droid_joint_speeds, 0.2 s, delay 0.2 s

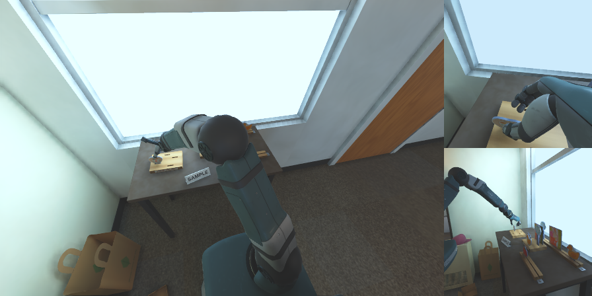R joints -32 30 99 8 58, 596 382 96, -1 60 -80, 97 -19 -15, 32, tips 16 23 125, 24 70 125, 7 71 125. Torso joints 470. Camera 19 157 664, 69 -15 -71, -21 -98 0

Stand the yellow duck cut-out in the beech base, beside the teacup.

[0.31, -0.40, 0.44, 0.01, -0.25, 0.66, 0.000, 0.000, 0.000, 0.000, 0.000, 0.000, 0.000, 0.000, 0.000, 0.000]
